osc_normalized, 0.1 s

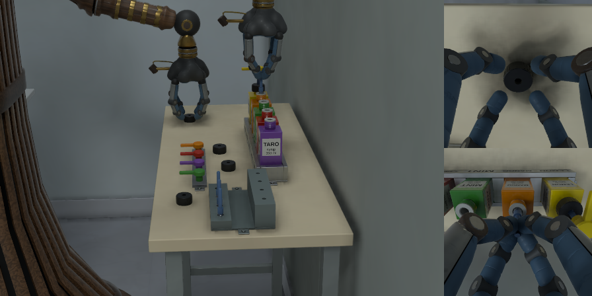R 639 126 210, -2 1 -100, 71 70 -1, 2, tips 0 -12 178, 11 -1 179, 0 10 178, -11 -1 179. L 432 360 30, 0 -1 -100, -71 70 0, 49, tips 0 35 178, 35 1 179, 0 -34 179, -34 0 178. Base. Camera 458 -1734 656, 3 94 -34, 100 -4 -1

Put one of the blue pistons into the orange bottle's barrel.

[0.001, 0.001, -0.015, 0.000, 0.000, 0.000, 1.00, 0.000, 0.000, 0.000, 0.000, 0.000, 0.000, 0.000, 0.000, 0.000, 0.000, 0.000, 0.000, 0.002, 0.000, -0.015, 0.000, 0.000, 0.000, 0.50, 0.000, 0.000, 0.000, 0.000, 0.000, 0.000, 0.000, 0.000, 0.000, 0.000, 0.000, 0.000, 0.000, 0.000, 0.000]
